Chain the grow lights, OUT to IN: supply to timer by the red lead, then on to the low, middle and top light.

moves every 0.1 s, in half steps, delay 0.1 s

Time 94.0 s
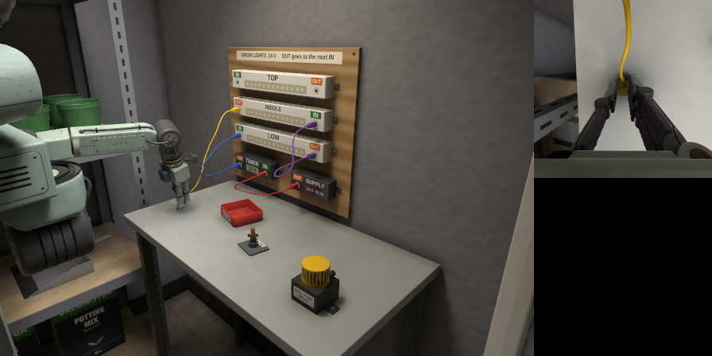C520 R426616524500595531572522434014e353555453

hold
hold
hold
hold
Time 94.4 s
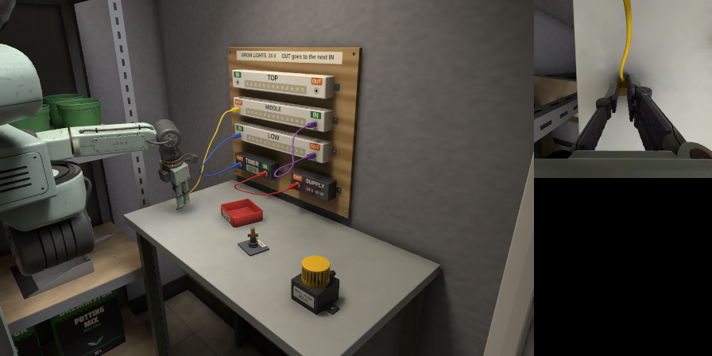C520 R426616524500595531572522434013e353555453

hold
R500476500e503480498
R500450500498498501500
R504438502494486499500
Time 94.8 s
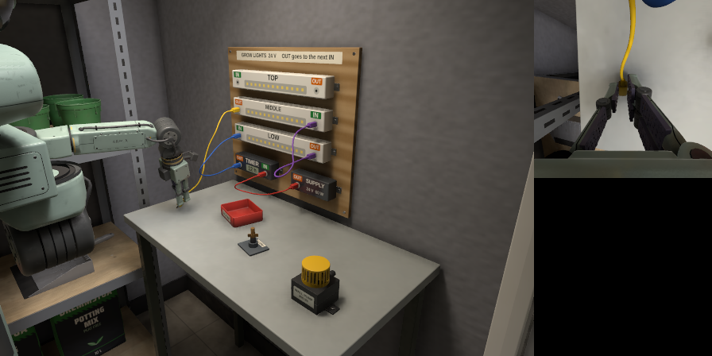C520 R426613524500595531572522434013e353553453

R509440504489474498500
R512448507485460495500
R514454507482452495500e546472523
R515460509481446493500e548476524
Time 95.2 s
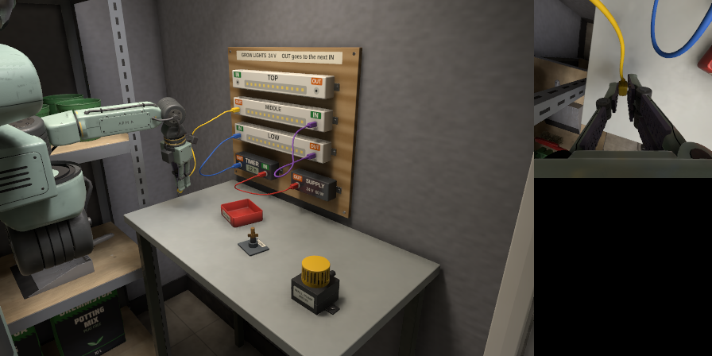C520 R428601525496597522585515449013e358547455

R517460508480442491500e548482524
R518462510481442489500e545488521
R518460510482442487500e539488516
R518460510486444485500e533490514
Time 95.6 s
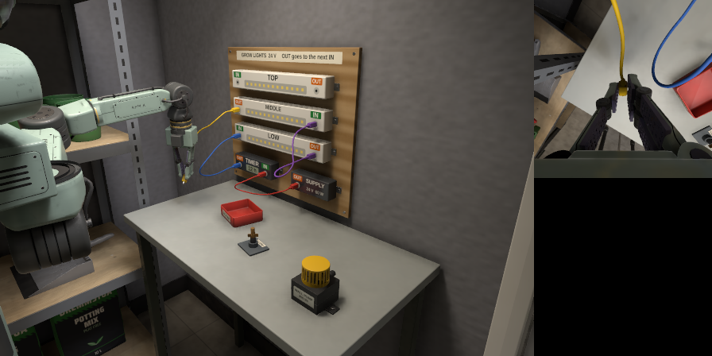C520 R432593527498600506599503488013e368543460

R521456510486442483500e525492510
R521454510488442481500e523490509
R522452512488442481500e517490504
R522450512490442480500e510490501
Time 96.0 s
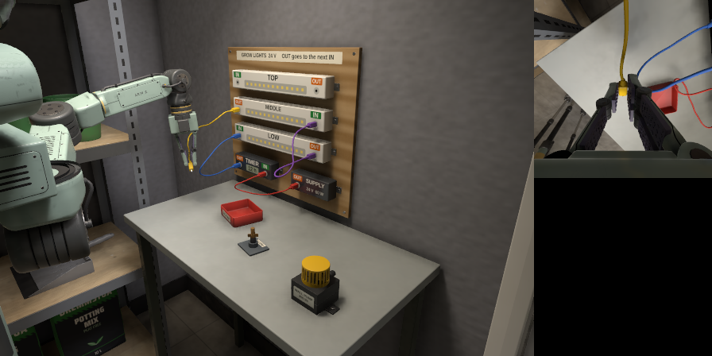C520 R436583529510600497595492530013e374541462

R520450513493444478500e503486498
R520448513496444479500
R520446513498442478500
R523442514499440477500
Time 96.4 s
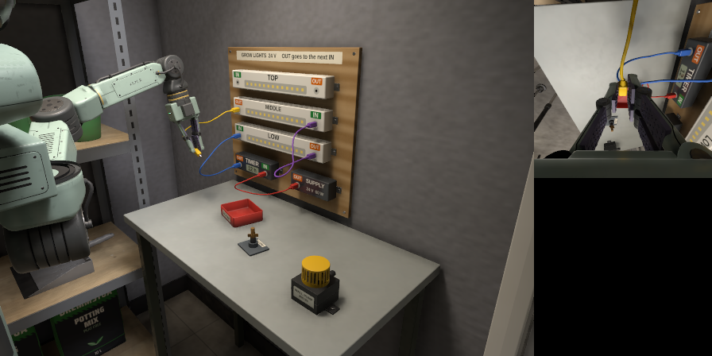C520 R441572532525597500572481567013e375539462

R521444515502442477500
R521442515505444478500e481490489
R521440515506444480500e482500490
R521438515509442480500e483500492
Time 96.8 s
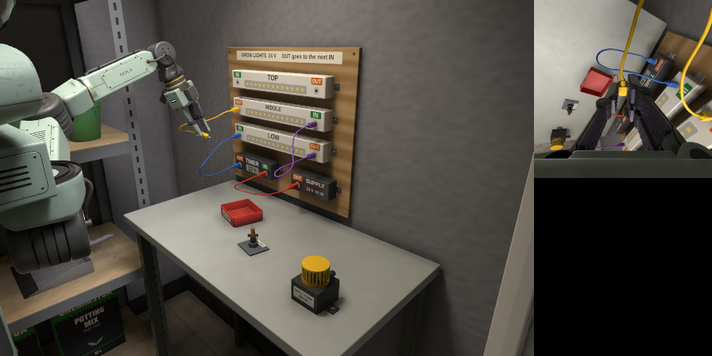C520 R445560535538591515535471589013e371536459

R522436517510440482500e489492490
R520432516513440482500e495498496
R520432516514442484500e506496501
R521430518514442484500e519494507
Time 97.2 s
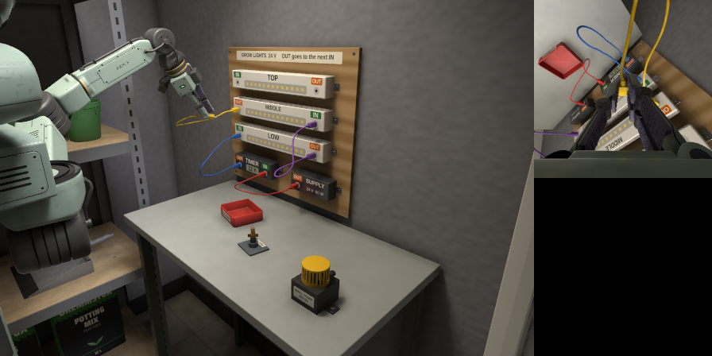C520 R450546538538584539490462592013e370535457

R521428518516442488500e536494515
R525430520515444490500e552494519
R527438523515450493500e566490522
R538450533511460495500e581488522
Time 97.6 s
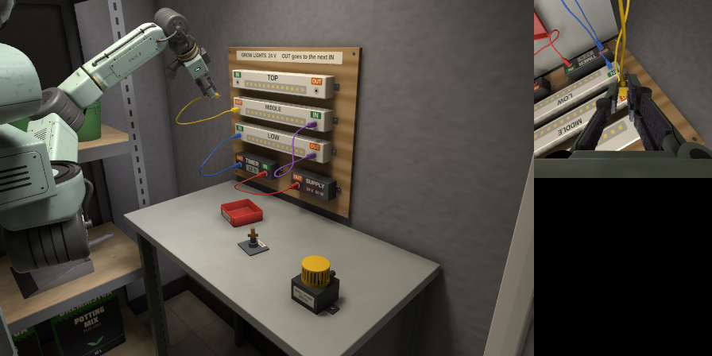C520 R454531542524576560452456576013e376534460

R546464542509472496500
R546484542504486500500
R537494536503494501500
R523500521
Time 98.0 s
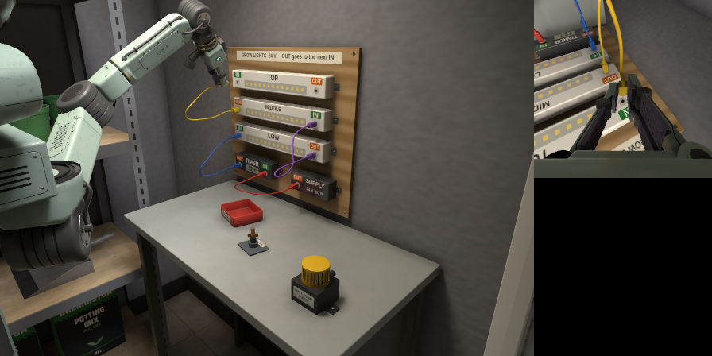C520 R463525550514573567439453564013e393531464

hold
hold
hold
hold
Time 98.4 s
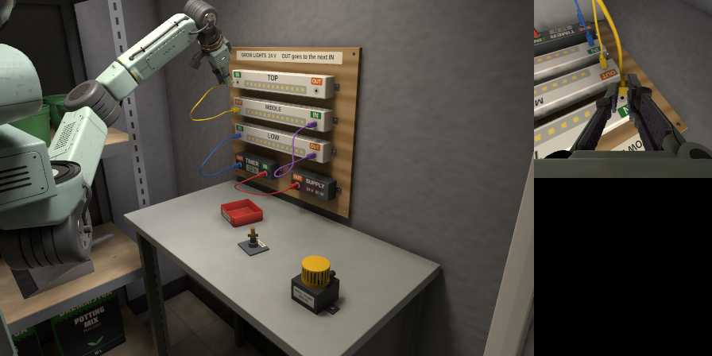C520 R465525552514572568439453563013e397530464

hold
R506500506
R511500510498498501500
R512502511e528506506
R511502510e524512508
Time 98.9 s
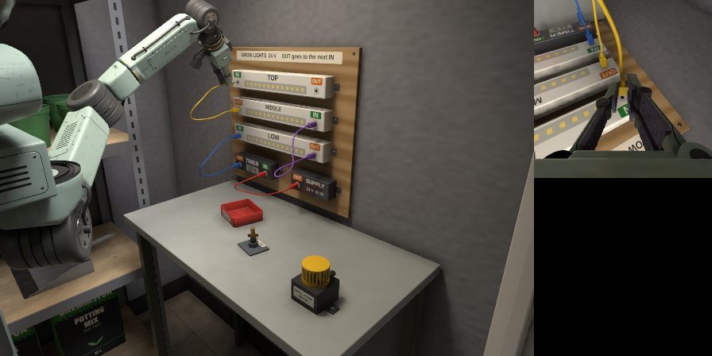C520 R466525553514573567439453563013e400530464

R509502511
R508500509
R508500509
R511502510
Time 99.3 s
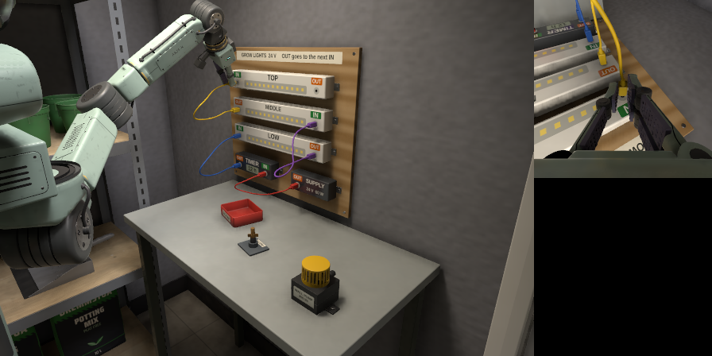C520 R468525555513573567438453563013e404532465

R513504513
R512506516
R514508517
R515510519
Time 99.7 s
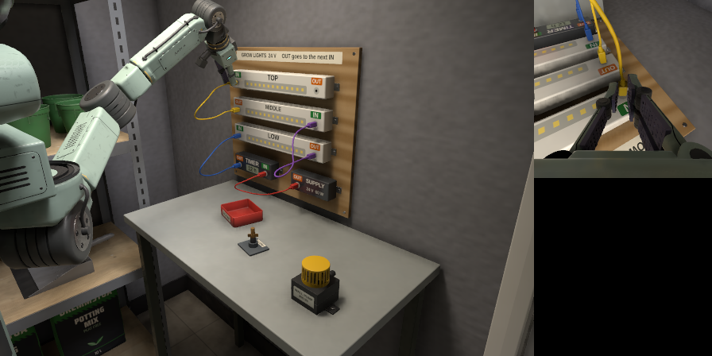C520 R469525556512574566439453564013e406531465

R515510519
R509510513
R504506507
R499502498
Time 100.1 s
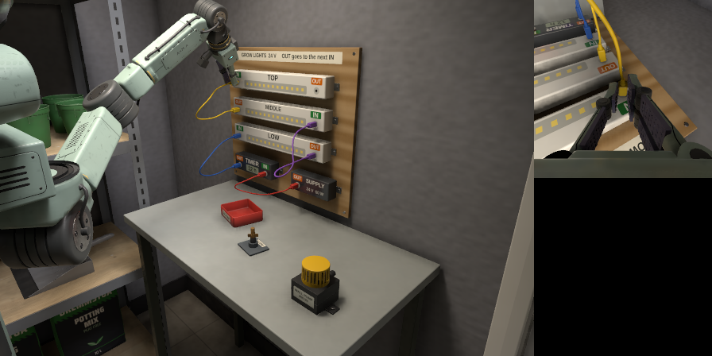C520 R469525556512574566438453563013e408531465

R499500498
R499500498
hold
hold
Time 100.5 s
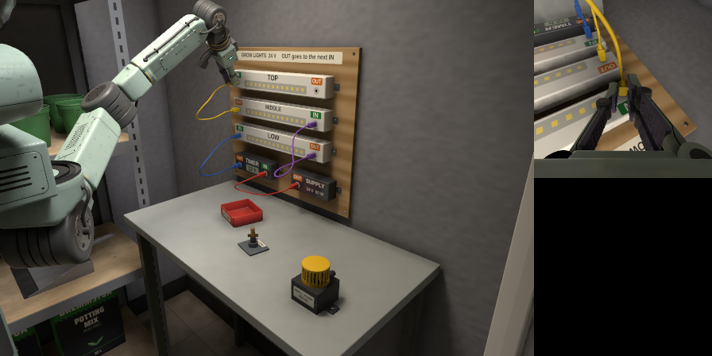C520 R469525556513573567439453563013e406532465

R499500498500500500515
hold
hold
hold
hold
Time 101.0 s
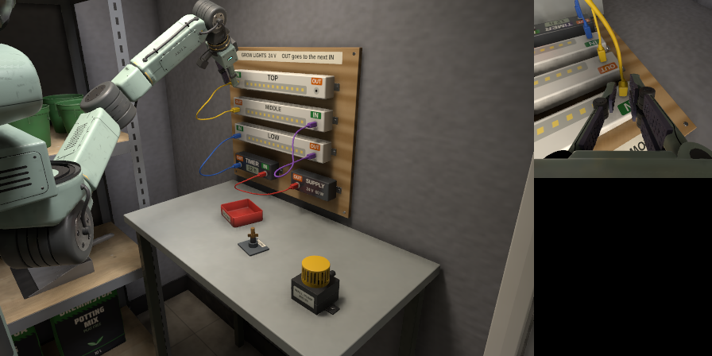C520 R469525556513573567439453563024e406532465

hold
R499490491
R496476479
R487468458
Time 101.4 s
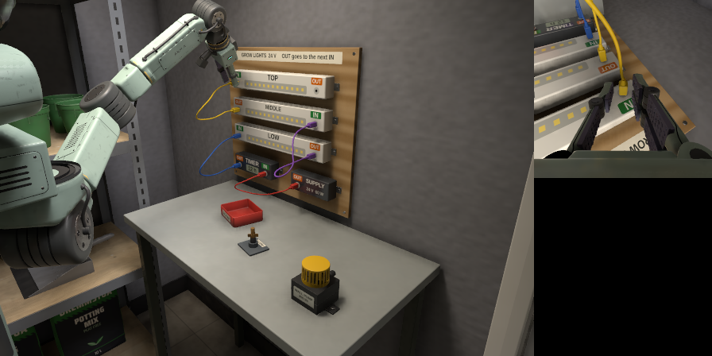C520 R469524555513573567438453563028e406531465

R476476440503502498500
R466498429505504497540e411512495
R458526427504504495540e396528493
R457528425501502497540
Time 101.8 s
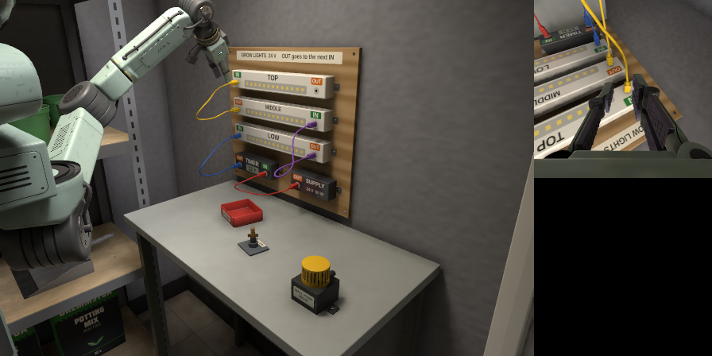C520 R464520542515570569439452563030e394531464

R460506426494500499540
R467484433491498501540
R475480450492496505533
R482490469
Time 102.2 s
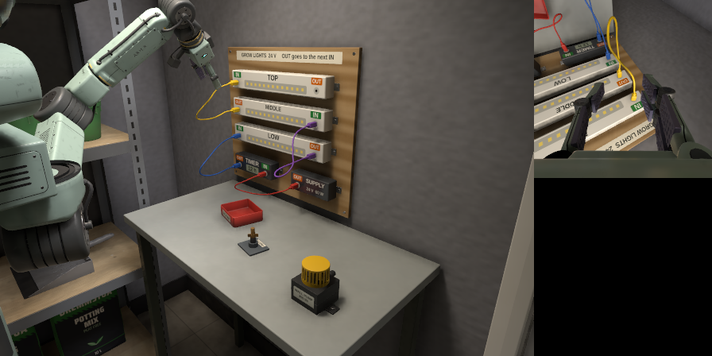C520 R456521528515572568438453563061e381534462

hold
R496500498
hold
hold
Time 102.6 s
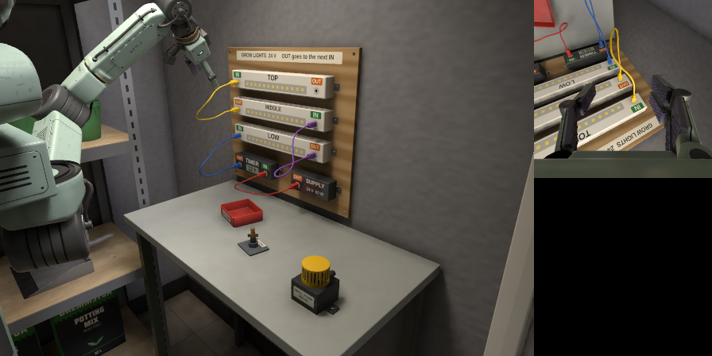C520 R454520525514573567438453563081e380532461

hold
hold
hold
hold
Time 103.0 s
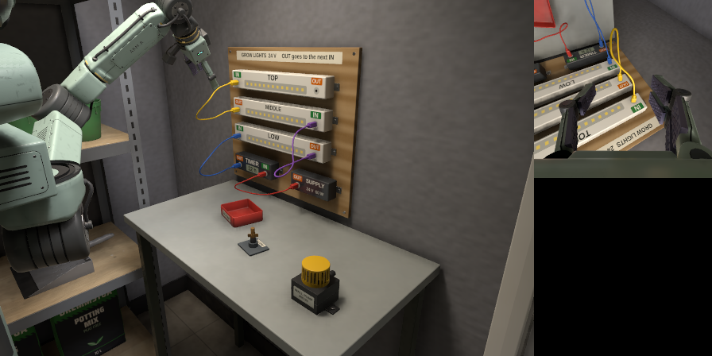C520 R454520525514573567438453564081e380532461

hold
hold
hold
hold
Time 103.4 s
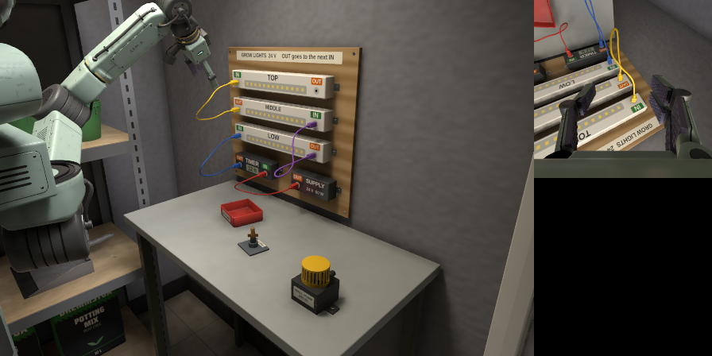C520 R454520525514573567438453564081e380532461

done
